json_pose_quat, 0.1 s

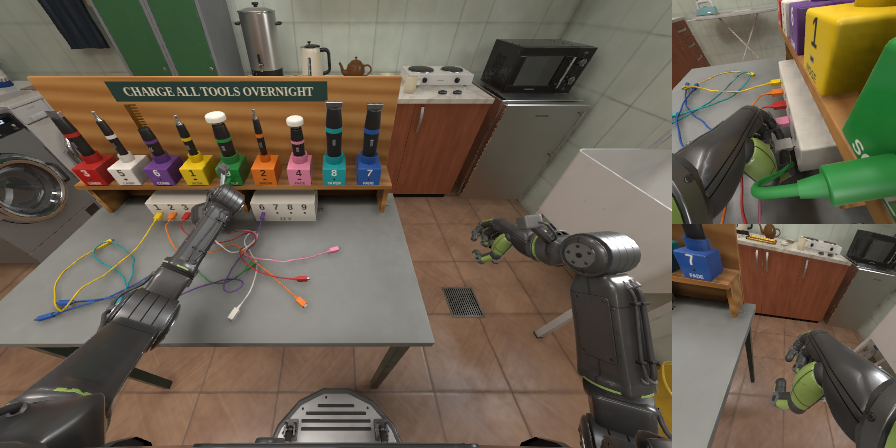R 448 -338 114, 17 42 -89, 96 -28 5, 17, tips 17 25 107, 17 69 107, 6 44 74, -10 40 66, -21 39 60. L 635 400 34, 51 11 -85, 16 -99 -3, 7, tips 16 -32 105, 18 -64 108, 6 -45 70, -10 -42 61, -21 -39 55. Base. Head 0 46. Camera 102 0 556, 70 0 -72, 0 -100 0
{"right": {"position": [0.448, -0.338, 0.114], "rotation": [0.121, -0.773, -0.589, -0.202], "gripper": 0.017, "thumb": [0.017, 0.025, 0.107], "index": [0.017, 0.069, 0.107], "middle": [0.006, 0.044, 0.074], "ring": [-0.010, 0.040, 0.066], "little": [-0.021, 0.039, 0.060]}, "left": {"position": [0.635, 0.400, 0.034], "rotation": [0.035, -0.960, -0.076, -0.267], "gripper": 0.007, "thumb": [0.016, -0.032, 0.105], "index": [0.018, -0.064, 0.108], "middle": [0.006, -0.045, 0.070], "ring": [-0.010, -0.042, 0.061], "little": [-0.021, -0.039, 0.055]}, "base": [0.000, 0.000, 0.000], "head": [0.000, 0.801]}

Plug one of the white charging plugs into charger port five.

{"right": {"little": [-0.022, 0.040, 0.059]}, "left": {"position": [0.636, 0.399, 0.034], "rotation": [0.035, -0.960, -0.076, -0.268], "gripper": 0.019, "thumb": [0.018, -0.022, 0.107], "index": [0.017, -0.071, 0.108], "middle": [0.006, -0.043, 0.075], "ring": [-0.010, -0.041, 0.064], "little": [-0.021, -0.039, 0.057]}, "head": [-0.002, 0.800]}
